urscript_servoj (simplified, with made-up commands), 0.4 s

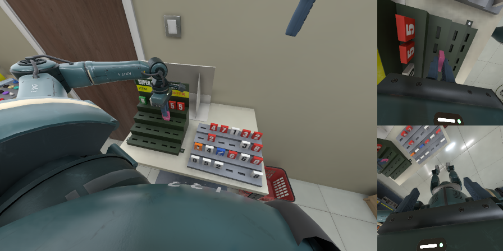R joints 154 13 -101 86 -29 100 -108, 288 -3 539, 0 0 -100, 0 -100 0, 110. L joints 86 81 -93 109 -92 84 -40, 391 408 160, 0 -1 -100, -93 -38 0, 11. Torso joints 492. Base. Head 37 47. Camera 93 48 559, 55 41 -73, 60 -80 0
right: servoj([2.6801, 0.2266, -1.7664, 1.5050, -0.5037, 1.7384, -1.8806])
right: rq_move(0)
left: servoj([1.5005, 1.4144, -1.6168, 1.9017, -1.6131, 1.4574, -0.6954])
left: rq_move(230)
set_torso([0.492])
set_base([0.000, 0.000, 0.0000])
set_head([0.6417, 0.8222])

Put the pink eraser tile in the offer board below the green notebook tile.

left: servoj([1.4695, 1.5857, -1.5839, 1.7715, -1.5900, 1.4510, -0.9862])
left: rq_move(255)
set_base([0.000, 0.000, 0.0001])
set_head([0.6395, 0.8203])
